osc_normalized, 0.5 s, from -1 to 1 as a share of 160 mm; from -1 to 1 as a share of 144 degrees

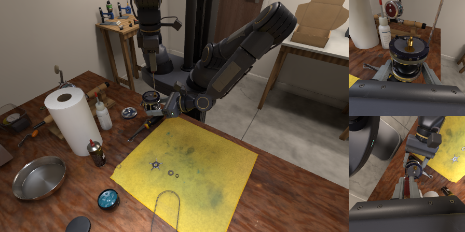R 382 93 242, 0 0 -100, 77 64 0, 11. L 413 99 71, 31 -89 -34, -95 -32 -1, 69. Base. Camera 863 514 594, -60 -41 -69, -56 83 0

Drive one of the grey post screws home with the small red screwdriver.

[0.021, 0.002, -0.001, -0.002, 0.000, -0.446, 1.00, 0.000, 0.000, 0.000, 0.000, 0.000, 0.000, -0.08, 0.000, 0.000, 0.000]
